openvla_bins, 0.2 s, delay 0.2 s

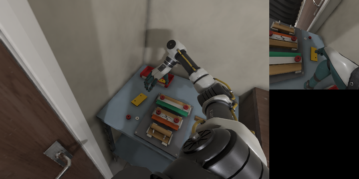R 136 -17 750, -3 72 69, -89 30 -35, 96, tips 15 -19 119, 21 109 123, 4 112 122, -12 113 118, -29 111 97. Base. Head -39 44. Camera 611, 2 -70 -72

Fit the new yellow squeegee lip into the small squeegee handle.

129 128 127 128 128 128 255 128 128 128 128 128 128 128 128 128 128 128 128 128 128 128 119 125 146 128 128
